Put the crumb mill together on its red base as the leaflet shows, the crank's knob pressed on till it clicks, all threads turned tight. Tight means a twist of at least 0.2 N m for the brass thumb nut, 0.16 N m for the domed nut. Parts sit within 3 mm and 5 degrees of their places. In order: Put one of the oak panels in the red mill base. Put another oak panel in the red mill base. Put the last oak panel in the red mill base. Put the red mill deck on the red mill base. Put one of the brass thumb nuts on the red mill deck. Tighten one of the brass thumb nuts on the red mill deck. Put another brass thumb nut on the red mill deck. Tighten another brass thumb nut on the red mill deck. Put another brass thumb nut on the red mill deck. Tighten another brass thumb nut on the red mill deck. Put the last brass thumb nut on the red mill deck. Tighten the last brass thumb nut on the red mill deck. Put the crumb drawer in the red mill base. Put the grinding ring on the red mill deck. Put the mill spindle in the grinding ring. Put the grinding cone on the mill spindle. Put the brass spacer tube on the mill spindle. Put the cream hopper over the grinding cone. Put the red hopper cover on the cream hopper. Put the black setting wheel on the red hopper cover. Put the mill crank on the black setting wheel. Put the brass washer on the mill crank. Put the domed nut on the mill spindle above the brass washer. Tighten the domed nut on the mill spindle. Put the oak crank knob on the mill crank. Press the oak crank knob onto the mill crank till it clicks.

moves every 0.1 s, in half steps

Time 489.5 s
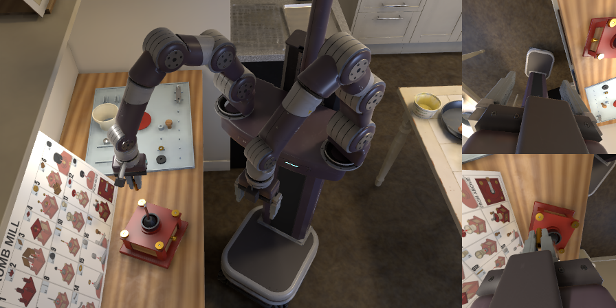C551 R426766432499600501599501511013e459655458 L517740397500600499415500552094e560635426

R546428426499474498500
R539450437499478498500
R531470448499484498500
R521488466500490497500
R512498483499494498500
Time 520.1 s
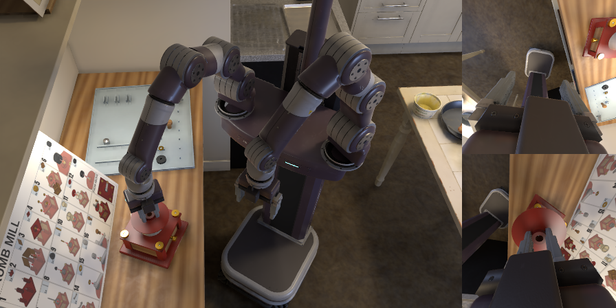C551 R441758400500600500410500456028e471656444 L517740396500600499415500552094e560635426

R497498512
R492500522
R486502531501498502500
R484502538
R482500539
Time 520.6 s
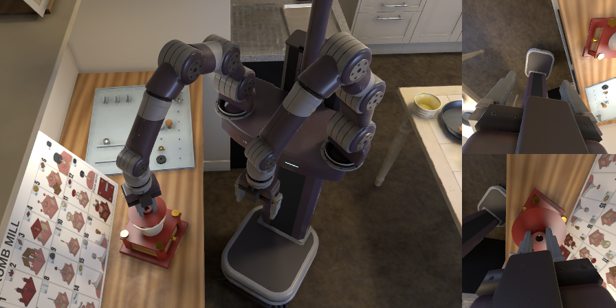C551 R438759407500600500410500456028e470655447 L517740396500600500415500552094e560635426

R484500538
R486502534
R491502525500500503500
R497500515
R499500506500500500500
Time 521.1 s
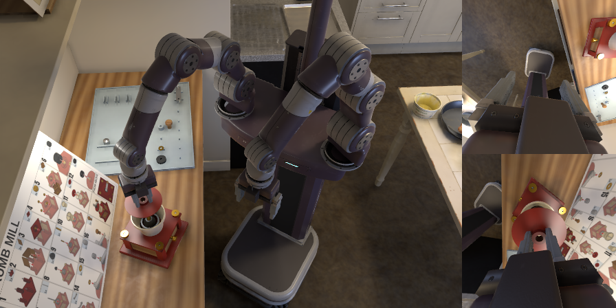C551 R434760414499600500410499456028e468653451 L517740397500600499415500552094e560635426

R501504502
R501510502
R501516502
R501524502
R503528500
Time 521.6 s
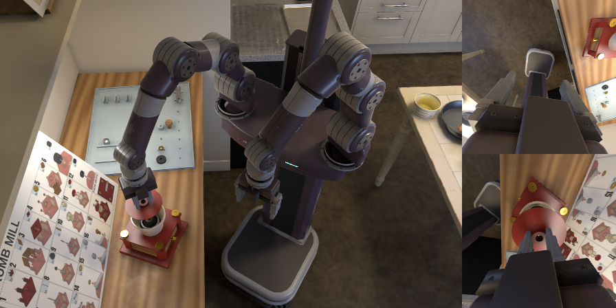C551 R434765414500600500410500456028e466656450 L517740396500600499415500552094e560635426

R504528502
R503522500
R501514502
hold
hold
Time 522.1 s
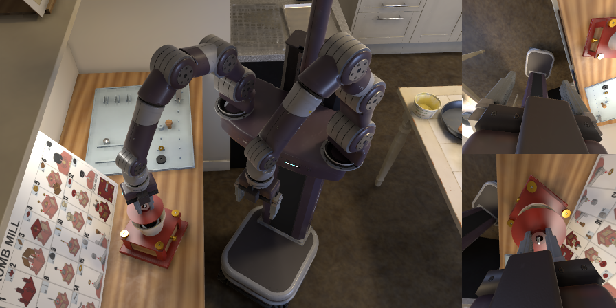C551 R434770414499600500410500456028e465659448 L517740396500600499415500552094e560635426

R504498502
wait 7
R503498500
hold
R503500500
R501502502
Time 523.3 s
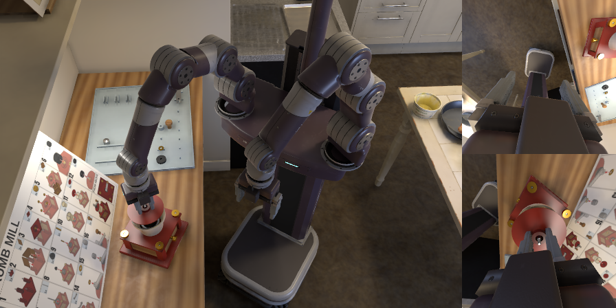C551 R434771414499600500410500456028e465659448 L517740396500600499415500552094e560635426

R501504502
R501506502
R503504500
R504502502
hold
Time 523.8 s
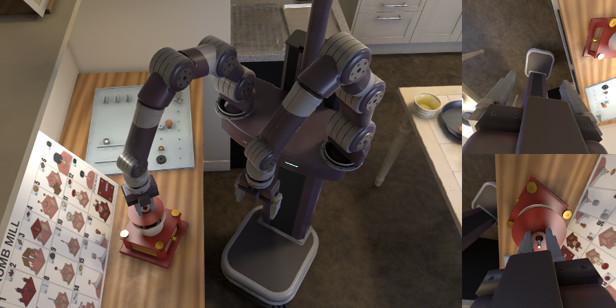C551 R434773414499600500410500456028e464661447 L517740396500600499415500552094e560635426

hold
hold
R501502502
R503506500
R503514500
R503520500
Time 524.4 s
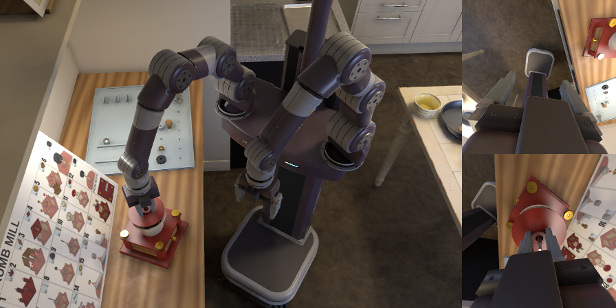C551 R435775414500600500410500456028e463662446 L517740397500600499415500552094e560635426

R503520500
R503516500
R501508502
R502504503
hold
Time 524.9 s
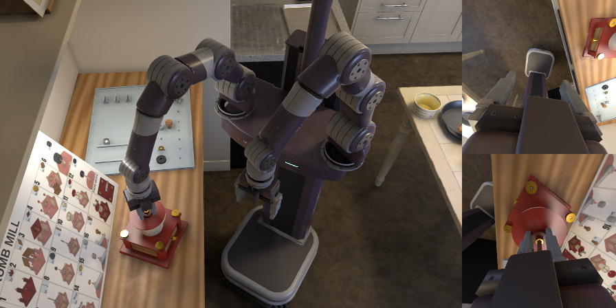C551 R435779414500600500410500456028e462665445 L517740396500600499415500552094e560635426

hold
hold
R503502500500500500528
hold
hold
